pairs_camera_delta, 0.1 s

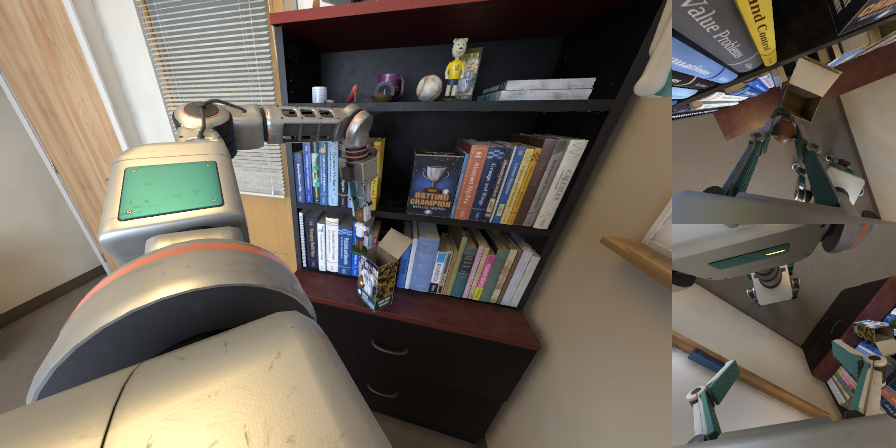R 232 -48 77, 0 90 44, -48 -39 78, 144. L 82 -37 719, 13 83 54, 65 34 -68, 36. Camera 1404, 0 -90 -44

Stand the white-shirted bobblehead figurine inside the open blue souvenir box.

R: position x=+0 y=+0 z=+0 rotation rx=+0.0 ry=+0.0 rz=+0.1 grip=+1 | L: position x=+47 y=-2 z=-1 rotation rx=+0.0 ry=+6.5 rz=+2.6 grip=-4
